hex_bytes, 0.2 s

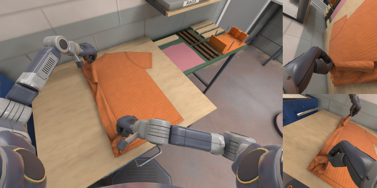R -87 571 154, -30 93 -22, -56 1 83, 0, tips 15 52 119, 18 58 125, 3 56 125, -12 53 121, -28 54 109. L -289 526 568, -21 94 27, -73 3 -68, 0, tips 16 -46 121, 17 -59 126, 4 -55 124, -13 -51 122, -28 -53 110. Base. Head 0 57. Camera 775, 0 84 54, 100 0 0

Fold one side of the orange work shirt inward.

7567F681D7F18417F8FFF80080080080080080080080080080080080080080080086A73488E7DA7AC7F1FFF800800800800800800800800800800800800800800800800800800800800
